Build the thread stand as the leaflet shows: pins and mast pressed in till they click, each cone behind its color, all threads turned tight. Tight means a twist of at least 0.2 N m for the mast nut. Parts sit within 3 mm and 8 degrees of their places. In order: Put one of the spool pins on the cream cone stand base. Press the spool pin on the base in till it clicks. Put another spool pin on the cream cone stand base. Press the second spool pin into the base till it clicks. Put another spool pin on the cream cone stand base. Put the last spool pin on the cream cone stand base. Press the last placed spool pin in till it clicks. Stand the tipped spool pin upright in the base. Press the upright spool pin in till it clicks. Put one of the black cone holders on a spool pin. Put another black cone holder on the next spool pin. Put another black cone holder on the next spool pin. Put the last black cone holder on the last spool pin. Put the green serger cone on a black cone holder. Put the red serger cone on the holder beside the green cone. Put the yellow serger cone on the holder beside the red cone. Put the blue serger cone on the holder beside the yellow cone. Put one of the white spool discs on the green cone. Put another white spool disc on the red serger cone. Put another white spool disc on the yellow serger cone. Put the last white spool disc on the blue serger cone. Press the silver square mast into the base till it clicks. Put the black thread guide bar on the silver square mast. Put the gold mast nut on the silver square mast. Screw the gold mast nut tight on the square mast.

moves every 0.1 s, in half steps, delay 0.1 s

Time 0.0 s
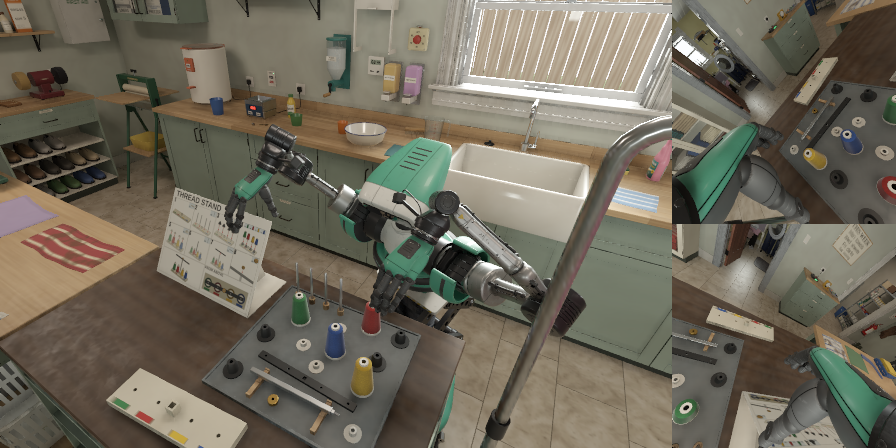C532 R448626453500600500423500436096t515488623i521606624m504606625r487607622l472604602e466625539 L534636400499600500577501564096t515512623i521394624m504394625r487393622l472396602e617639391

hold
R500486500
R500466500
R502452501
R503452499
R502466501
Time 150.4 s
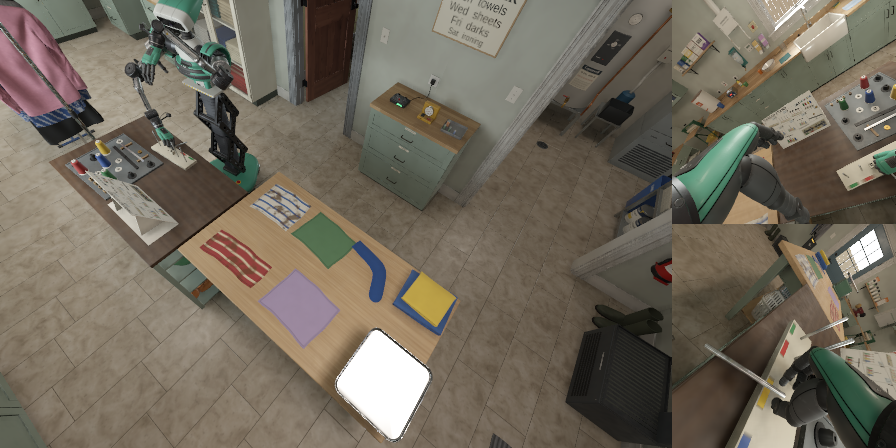C557 R243857620486597479585501447009t515529624i515564626m506544574r490540566l479539560e188781709 L288715601499600500548501588096t515512623i521394624m504394625r487393622l472396602e361726626

Ri500501500
hold
Rt500503500i500496500
Rt500505500i501494500
Ri501494500
Rt500504500i501493499
Rt500504500i501493500
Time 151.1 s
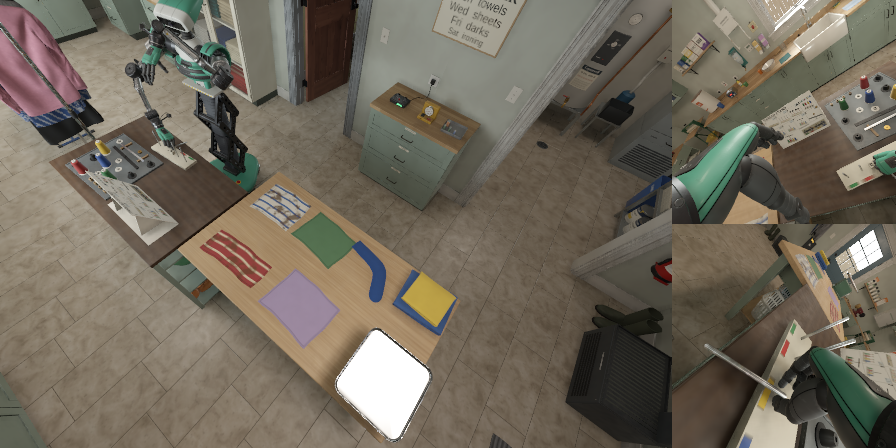C557 R243857620486597479585501447003t515533624i516559626m506544574r490540566l479539560e188782709 L288715601499600500548501588096t515512623i521394624m504394625r487393622l472396602e361726626

Rt500504500i501494500
Rt500501500
Rt500506498i501493497m500500499r500500499l500500499
Rt501511496i502488495m500500497r500500497l500500498
Rt501515494i502485493l501500497
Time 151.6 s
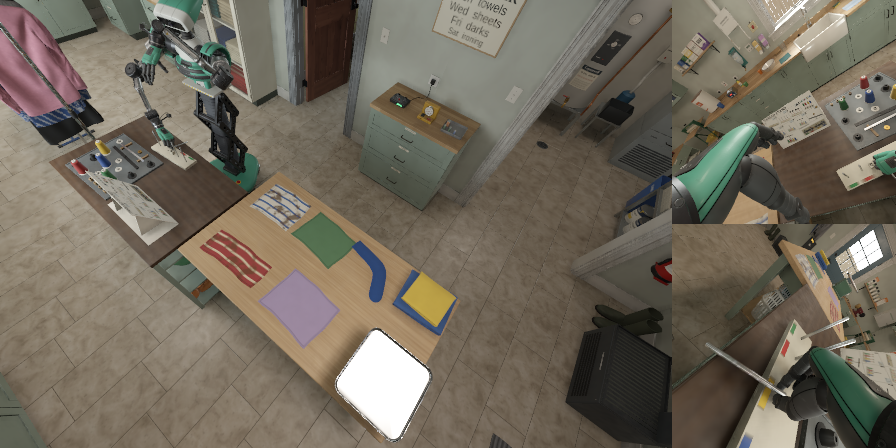C557 R243857620486597479585501447000t515535625i516554626m506544574r490540566l479539560e188782709 L288715601499600500548501588096t515512623i521394624m504394625r487393622l472396602e361726626

Rt501514495m500500497r500500497
Ri503485494m500500497r500500497l501500497
Rm500500497r500500497
Rm500500497r500500497l500500498
Rm500500497r500500497l500500498
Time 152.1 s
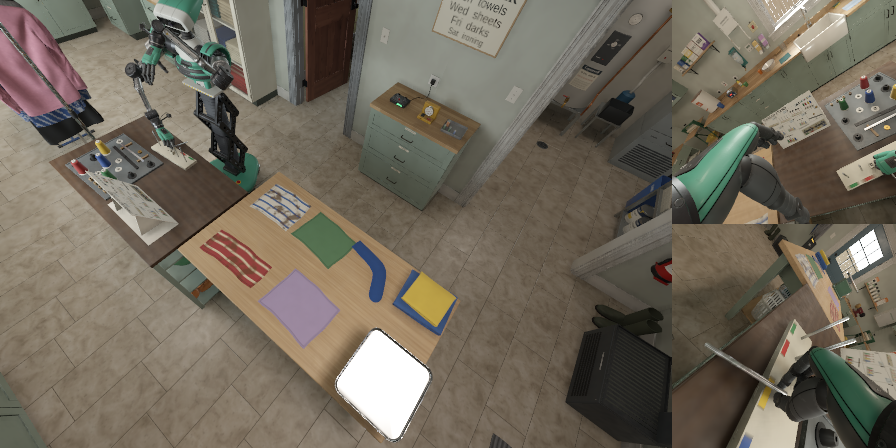C557 R243857620486597479585501447000t515537624i517554625m506544569r490540561l480539555e188782709 L288715601499600500548501588096t515512623i521394624m504394625r487393622l472396602e361726626

Rl501499500
Rt502513496i501488496
hold
hold
Ri501488495
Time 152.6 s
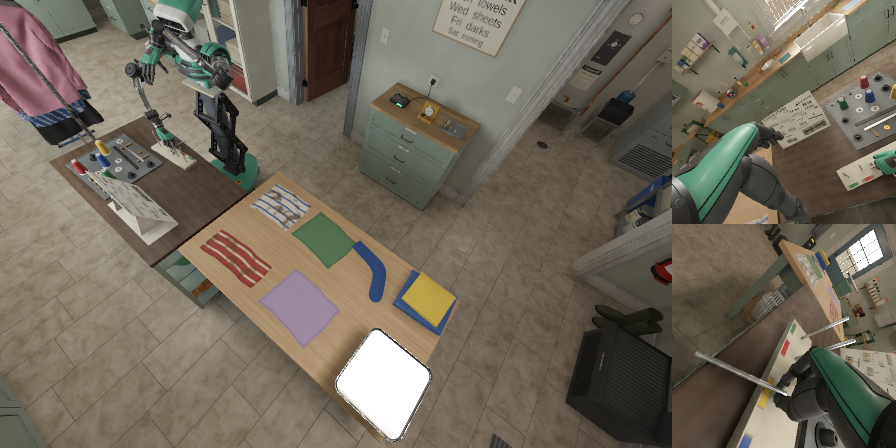C557 R243857620486597479585501447000t515537624i517553626m506544566r491540559l480538554e188782709 L288715601499600500548501588096t515512623i521394624m504394625r487393622l472396602e361726626

hold
hold
hold
hold
hold
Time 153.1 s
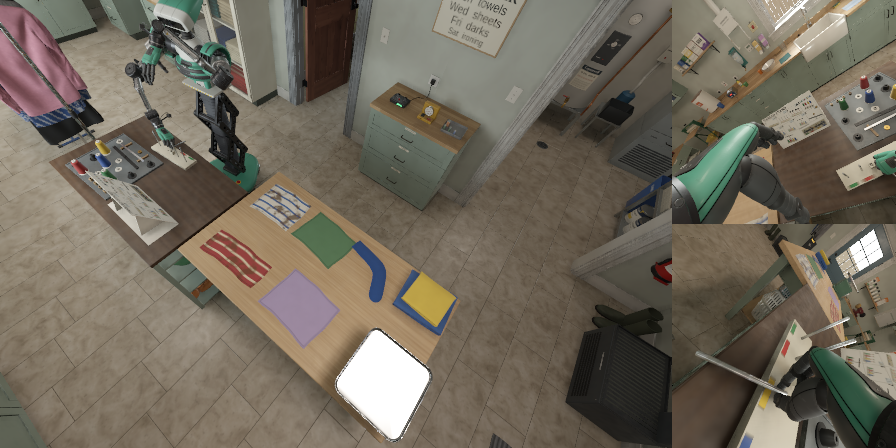C557 R243857620486597479585501447000t515537624i516553625m506544566r491540559l480538554e188782709 L288715601499600500548501588096t515512623i521394624m504394625r487393622l472396602e361726626

R494488490
R488474480497500501500
R485454472491500504500
R484444474484502510500
R487440482478504513500
R491440491471506517500
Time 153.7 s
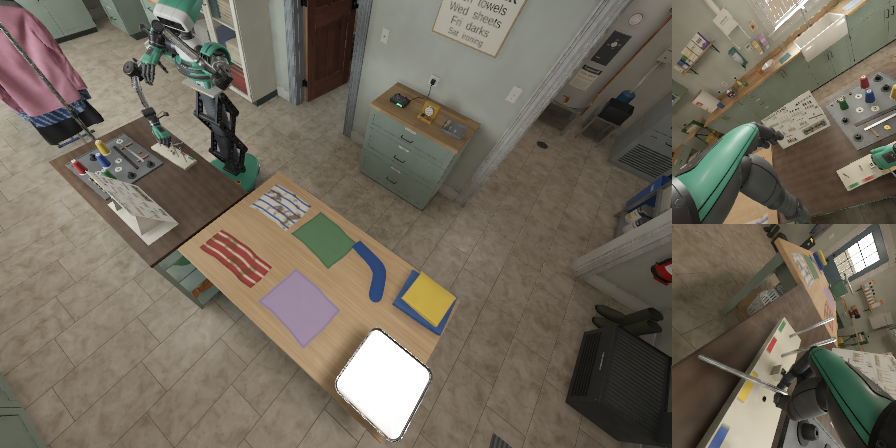C557 R240850615483595474585501447000t515537624i516553626m506544566r491540559l480538554e187779709 L288715601499600500548501588096t515512623i521394624m504394625r487393622l472396602e361726626

R496446498468508519500
R498452504467508521500
R501458507467506521500l499500500
R501460507467506521500
R501464507467508521500
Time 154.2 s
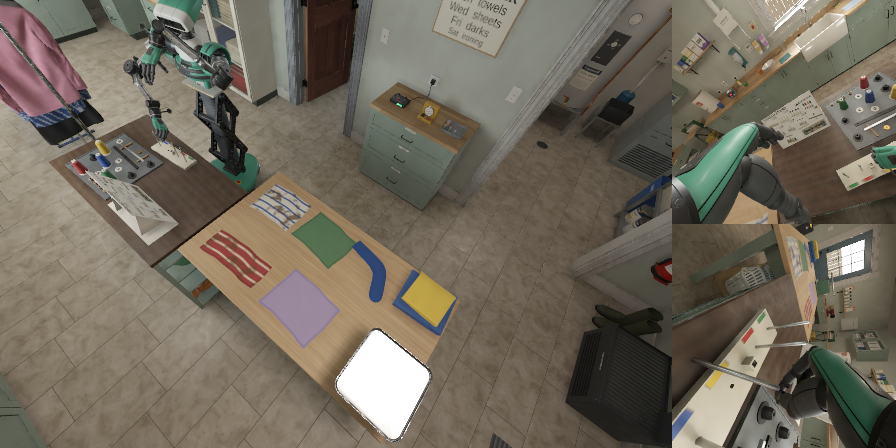C557 R238837613467582453582499442000t516542623i517549624m506544566r491540559l480538554e184782716 L288715601499600500548501588096t515512623i521394624m504394625r487393622l472396602e361726626

R501468507465508520500
R503474508465506520500e514532530
R501480507466506523500
R504486506466506523500
R504490506467508521500
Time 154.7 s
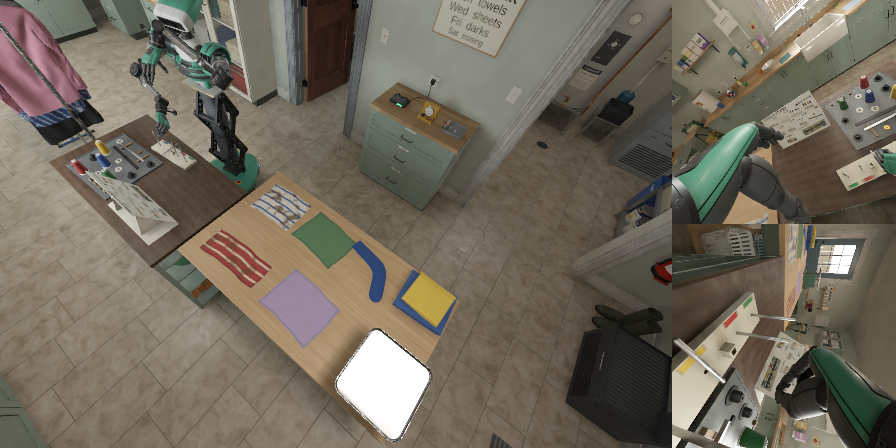C557 R238827614452558434579495438000t515541623i517551625m506544566r491540559l479538554e187790724 L288715601499600500548501588096t515512623i521394624m504394625r487393622l472396602e361726626

R504494506467508521500
R502500505467508521500
R502506505467506521500e531530518
R503506504467506521500
R503508504469506520500
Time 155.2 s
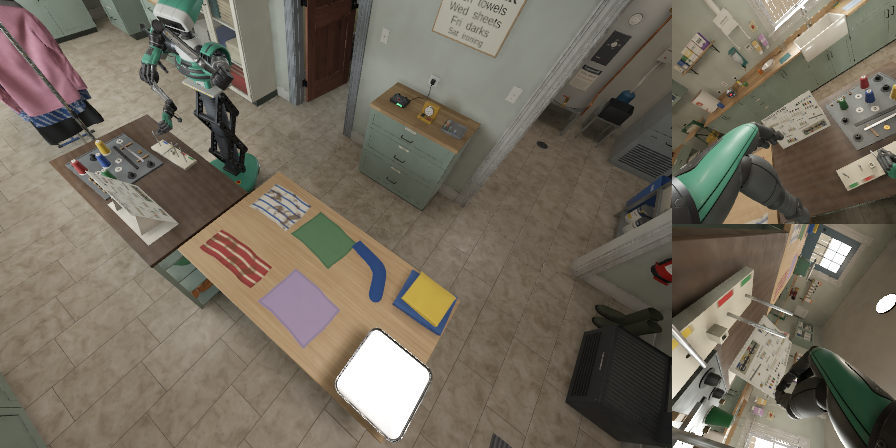C557 R238824616439527425576491435000t515541623i517551625m506544566r491540559l479538554e194799731 L288715601499600500548501588096t515512623i521394624m504394625r487393622l472396602e361726626

R504508504474506516500
R503506504484504510500
R502500501
R500500500499500502500
hold
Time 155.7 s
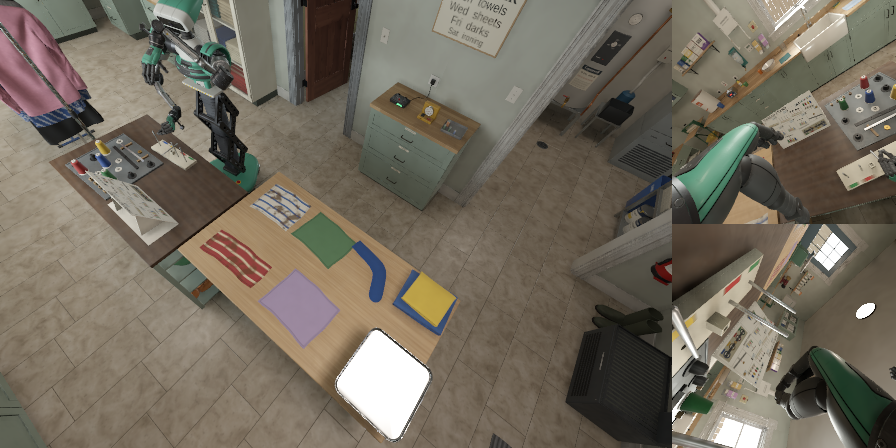C557 R239825616434503425575487435000t515541623i517551625m506544566r491540559l479538554e199803732 L288715601499600500548501588096t515512623i521394624m504394625r487393622l472396602e361726626

R498496499
R500478500
R500458500
R500450500
R500454500
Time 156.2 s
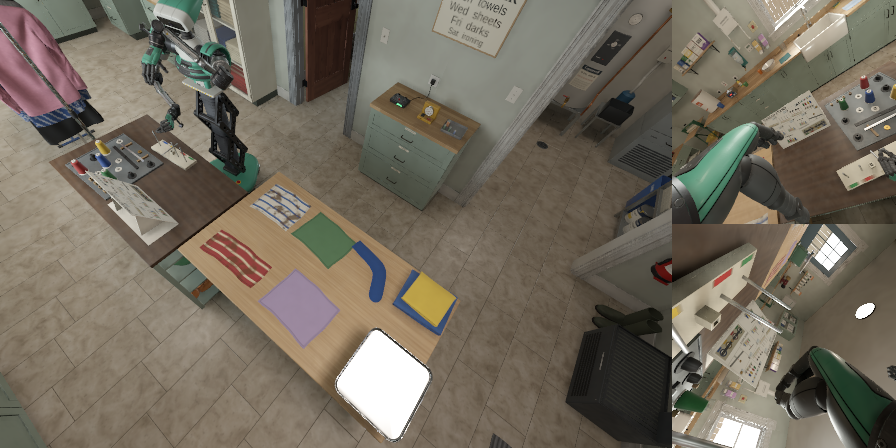C557 R239819616434503425575487435000t515541623i517551625m506544566r491540559l479538554e198802732 L288715601499600500548501588096t515512623i521394624m504394625r487393622l472396602e361726626

R500472500
hold
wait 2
Rt502507498i501494498
Rt501494502i499510503m500500501
Rt500476504i498527504m500499503r500500502l501500501
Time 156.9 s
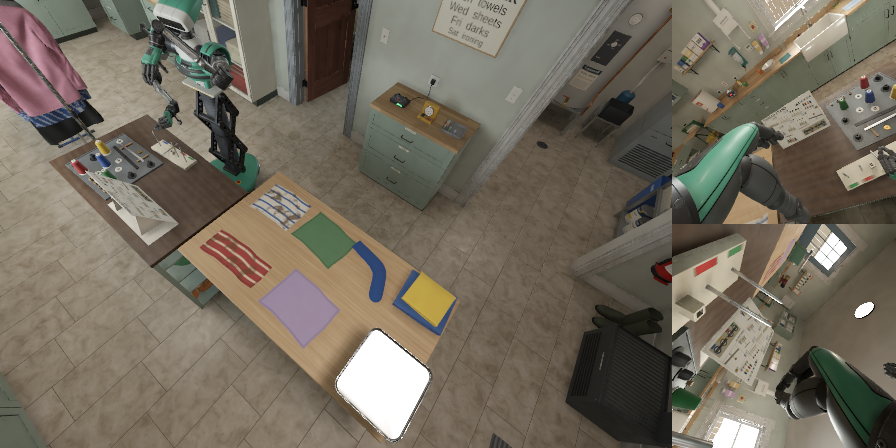C557 R238815616434503425575487435000t515541623i517551625m506544566r491540559l479538554e197801732 L288715601499600500548501588096t515512623i521394624m504394625r487393622l472396602e361726626

Rt498457502i498542501m500500505r500500504l501500502
Rt500459499i498542496m500500506r500499504l500501504
Rt501471497i501528495m500500505r499501505
Rt501484497i501515496m500500503l500501503
Rt500491498r500501503
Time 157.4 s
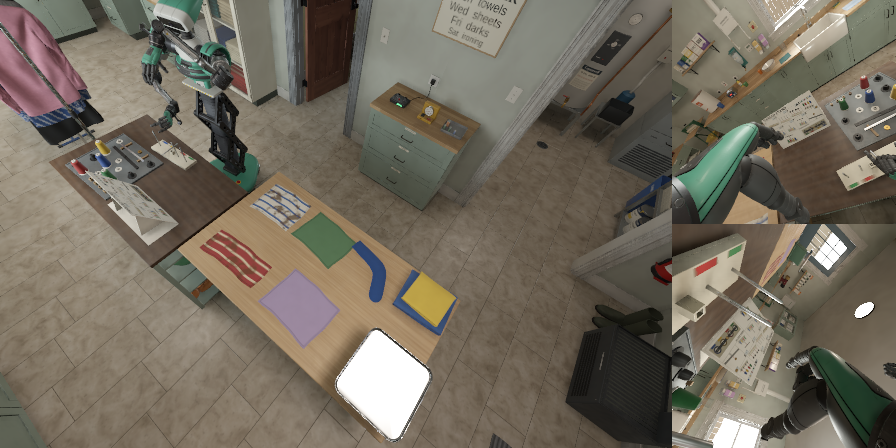C557 R239815616434503425575487435065t515493625i515603624m506543573r490540564l479539558e197801732 L288715601499600500548501588096t515512623i521394624m504394625r487393622l472396602e361726626

Rt500497499i500502500
Rr500500501
hold
R500502500504498496500t500509501i500495501e491494495
R499510497515496492500t500515501i500491501
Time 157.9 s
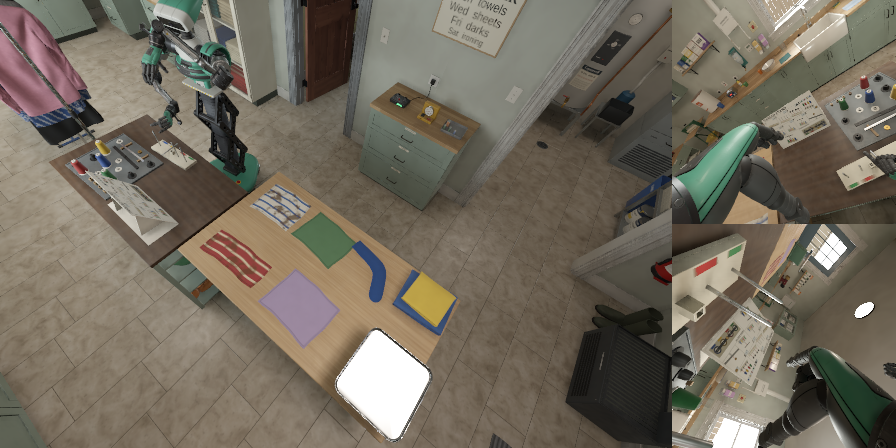C557 R239815616434503425575487435070t515488623i515604624m506543574r490540566l479539559e197801732 L288715601499600500548501588096t515512623i521394624m504394625r487393622l472396602e361726626

R496516494525494486500t500514499i500488501
R496518494530494481500t500511493i500491499
R495520493531494480500t500511486i500491491
R497522492532492481500t500511485i500489485
R496522491532492481500t501510489i501489484
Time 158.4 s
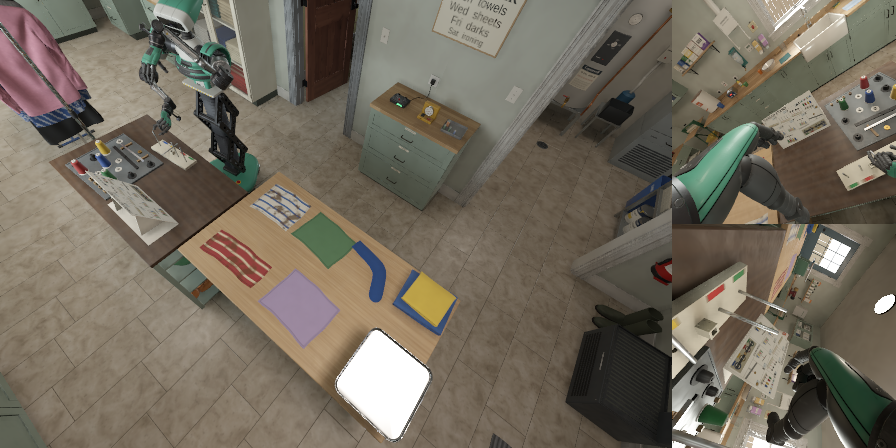C557 R238820615440529425576492436038t516511615i515585621m506543574r490540566l479539559e193798730 L288715601499600500548501588096t515512623i521394624m504394625r487393622l472396602e360726626

R496520491532492481500t501512494i501490490
R496522491533494479500t501511498i501490496
R496522491533494479500t501510499i501490499
R496522491533492479500t500501500i500499499
R495522488532492481500t500499499i500499499m500500499r500500499l500500499
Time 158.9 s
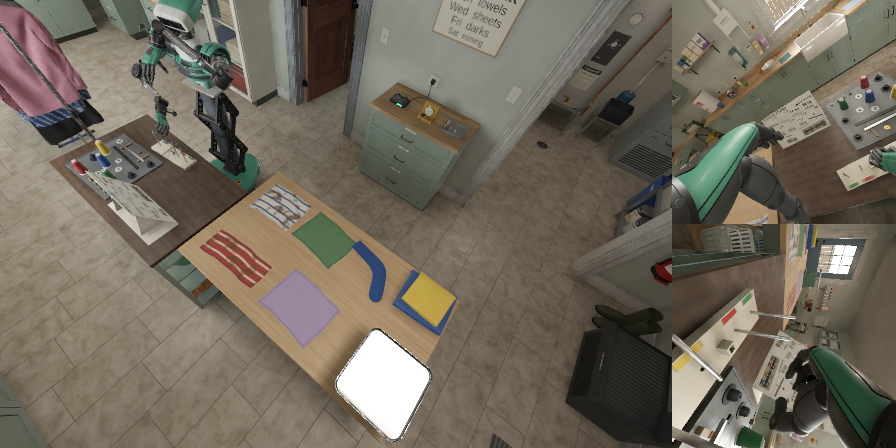C557 R237828613452559435579496439014t517527606i517569608m506543574r490540566l479539559e188791724 L288715601499600500548501588096t515512623i521394624m504394625r487393622l472396602e360726626

R495522488534492481500t500496500i501496500m500500501r500499500l500500501
R496522489533492479500t500501500i500496501r500499500l500500501
R496524491533494479500t500503501i500496501m500500501r500500501
R495524488533494479500t500504500i500498500
R495522488533494479500t500500499r500501500l500500499
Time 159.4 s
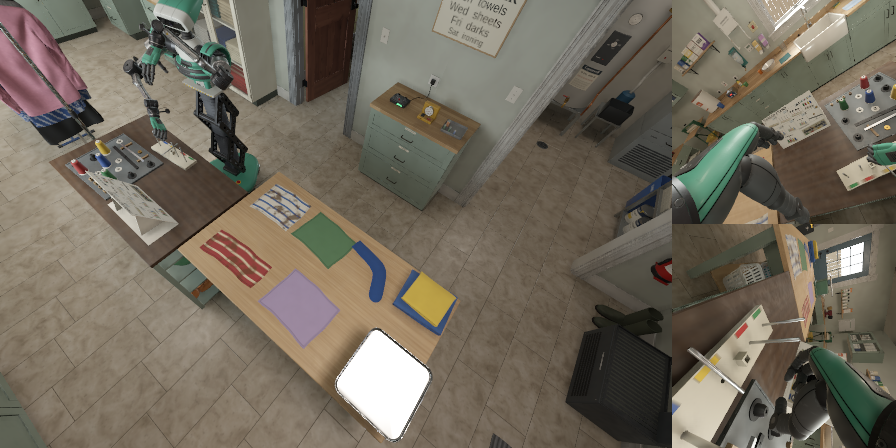C557 R236835611468582453582500443013t517527607i517566608m506543575r490540566l478539560e184781715 L288715601499600500548501588096t515512623i521394624m504394625r487393622l472396602e360726626

R495524488533494479500t501502498i501496498m500500498r500500498
R495526488532494481500t501500500i500499500m500501500r500500499
R496524487532492481500t500500501i500499500
R496524487533492479500t500503500i500497499m500500499r500500499l501500499
R495526488533494479500t500501500i500501500m500499500r500500501l501500500
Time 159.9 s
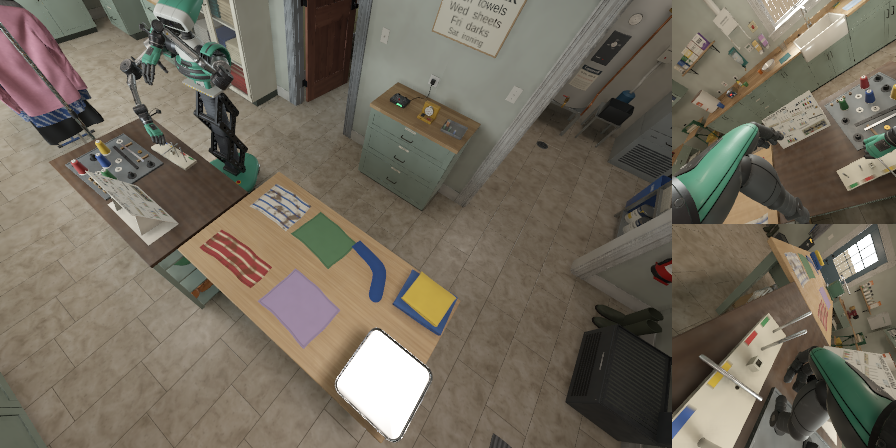C557 R235842608485596478586501449011t518528606i518563607m506544574r490540565l478539559e187775705 L288715601499600499548501588096t515512623i521394624m504394625r487393622l472396602e360726626

R495524488530494481500t500501500
R496522489526494484500m500500501l500500501
R499516493520496488500
hold
hold
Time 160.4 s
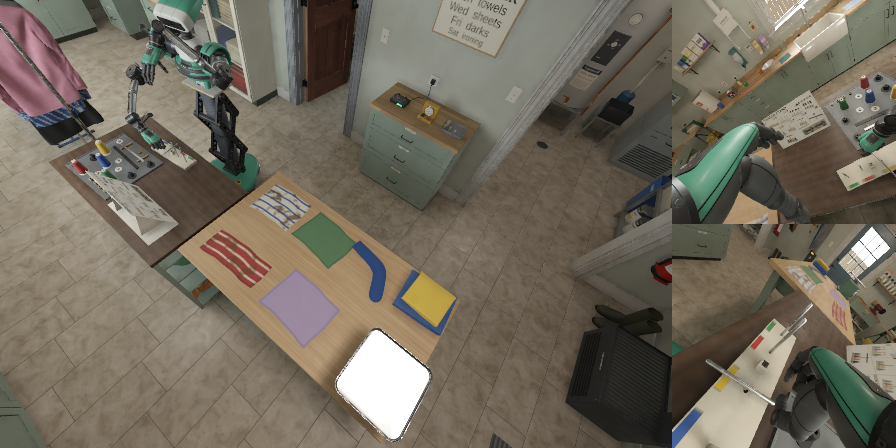C557 R235848607500600500588500453009t518529606i518564607m506543574r490540566l479539560e198777695 L288715601499600500548501588096t515512623i521394624m504394625r487393622l472396602e360726626

hold
hold
R496520500502500501500
R494542499504500500500
R498558499
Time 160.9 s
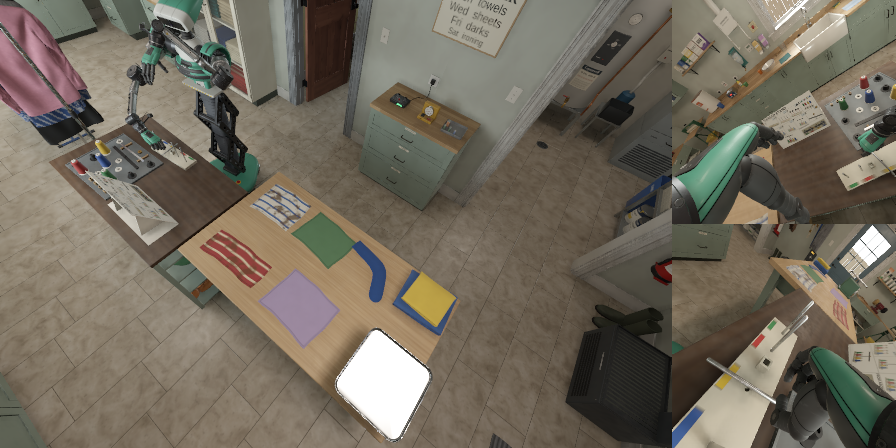C557 R234850607500600501588501453009t518529606i518564607m506543574r490540566l479539560e199777694 L288715601499600500548501588096t515512623i521394624m504394625r487393622l472396602e360726626

R501558498
R500550500
R499536502
R500518500
R500506500
